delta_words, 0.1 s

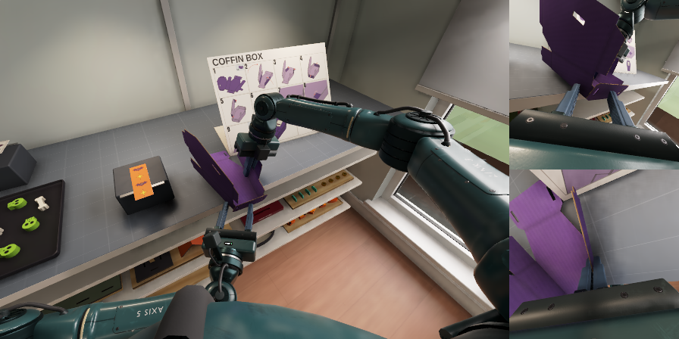R -19 452 473, -27 96 -10, 89 29 36, 1. L -41 445 333, 11 -1 99, 99 -2 -11, 52. Base. Head -14 43. Camera 1307, 0 68 73, 100 0 0

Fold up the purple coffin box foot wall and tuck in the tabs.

R down 4 near 8 tipnear 1 ccw 2 close 1 L left 10 down 1 away 13 ccw 2 close 1 E500500
